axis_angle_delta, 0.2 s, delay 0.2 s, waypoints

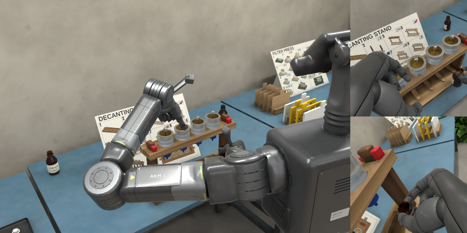R 527 23 144, 84 22 -50, 25 -97 0, 8, tips 15 30 124, 15 61 125, 7 45 63, -11 42 56, -22 41 51. L 439 234 348, 0 -42 -91, -100 0 0, 26, tips 15 -18 124, 15 -75 126, 6 -43 74, -10 -41 66, -22 -39 59. Base. Camera -562 572 910, 85 -27 -45, -33 -94 -4

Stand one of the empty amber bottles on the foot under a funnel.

right position: 3.0 0.6 -0.4; rotation: 0.30 0.29 0.91 0.4; gripper: 0.0; thumb: 0.2 2.0 -0.7; index: 0.3 -1.9 -0.7; middle: 0.0 -0.1 0.1; ring: 0.0 0.0 0.0; little: 0.1 -0.1 0.1
left position: 0.1 -0.1 0.0; rotation: -0.36 0.44 0.82 0.5; gripper: 2.6; thumb: 0.0 0.1 0.0; index: 0.1 0.0 0.0; middle: 0.0 0.0 0.0; ring: 0.0 0.0 0.0; little: 0.0 0.0 0.0
base: 0.0 0.0 0.0
